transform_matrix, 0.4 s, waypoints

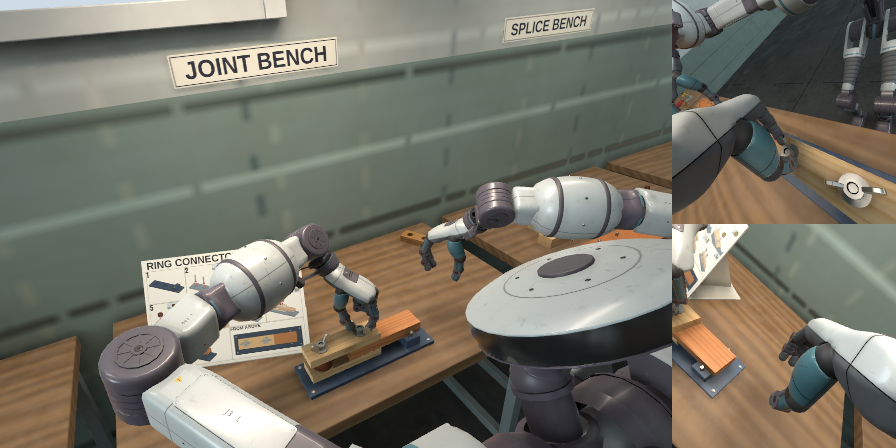R 648 -256 1039, 0 0 -100, 97 26 0, 60, tips 22 17 154, 34 98 155, 9 98 155. L 632 18 980, 0 -2 -100, 61 79 -2, 13, tips 27 -35 153, 23 -83 155, 9 -55 79. Base. Camera -76 387 1702, 80 -37 -48, -45 -89 -7
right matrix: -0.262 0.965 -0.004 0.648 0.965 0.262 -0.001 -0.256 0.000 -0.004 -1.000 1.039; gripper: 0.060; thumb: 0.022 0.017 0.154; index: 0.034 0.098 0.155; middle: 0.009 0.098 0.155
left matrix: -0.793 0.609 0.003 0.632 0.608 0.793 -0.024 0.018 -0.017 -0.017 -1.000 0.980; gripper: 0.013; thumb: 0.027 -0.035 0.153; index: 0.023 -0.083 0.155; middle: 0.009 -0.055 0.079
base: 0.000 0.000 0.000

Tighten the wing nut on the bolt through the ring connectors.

right matrix: -0.262 0.965 -0.004 0.648 0.965 0.262 0.000 -0.256 0.001 -0.004 -1.000 1.039; gripper: 0.061; index: 0.033 0.098 0.155
left matrix: -0.701 0.713 -0.001 0.631 0.713 0.701 -0.022 0.019 -0.015 -0.016 -1.000 0.980; gripper: 0.000; thumb: 0.022 -0.036 0.153; index: 0.024 -0.080 0.155; middle: 0.009 -0.055 0.081
